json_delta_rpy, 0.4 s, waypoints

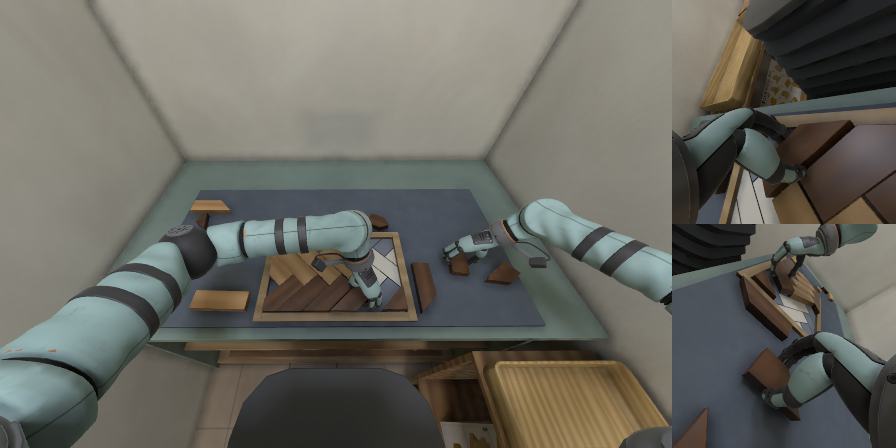R 434 -336 37, 0 0 -100, 15 99 0, 39, tips 13 12 104, 20 64 105, 6 64 105. L 339 -61 37, 14 15 -98, 69 69 20, 39, tips 13 -12 105, 20 -64 106, 5 -63 105. Base. Head 0 45. Camera 125 -3 572, 63 0 -77, 0 -100 0

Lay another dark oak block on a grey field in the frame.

{"right": {"position": {"x": -0.7, "y": 0.8, "z": 22.2}, "grip": 0.30, "thumb": {"thumb_x": 1.4, "thumb_y": 21.5, "thumb_z": -4.6}, "index": {"index_x": -1.1, "index_y": -12.2, "index_z": -1.9}, "middle": {"middle_x": -0.2, "middle_y": -12.2, "middle_z": -2.9}}, "left": {"position": {"x": -0.5, "y": 1.3, "z": 0.0}, "rotation": {"roll": 0.3, "pitch": -0.2, "yaw": 0.1}, "grip": 0.30, "thumb": {"thumb_x": 1.7, "thumb_y": -22.9, "thumb_z": -5.0}, "index": {"index_x": -1.1, "index_y": 11.4, "index_z": -2.0}, "middle": {"middle_x": -0.7, "middle_y": 12.4, "middle_z": -3.0}}, "base": {"forward": 0.0, "left": -0.1, "turn_left": 0.0}}
